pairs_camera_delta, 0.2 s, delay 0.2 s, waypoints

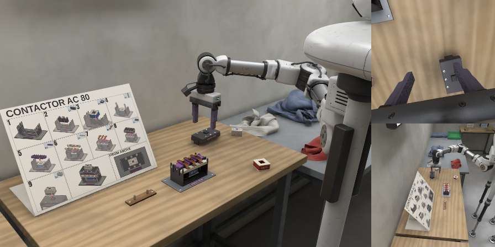R 68 -3 1355, -2 93 37, -72 -27 64, 76. Base. Camera 1465, 2 -93 -37

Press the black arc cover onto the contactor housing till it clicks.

position x=+10 y=-4 z=+62 rotation rx=+0.3 ry=+2.3 rz=+0.7 | base forward=+0 left=+0 turn_left=+0.0
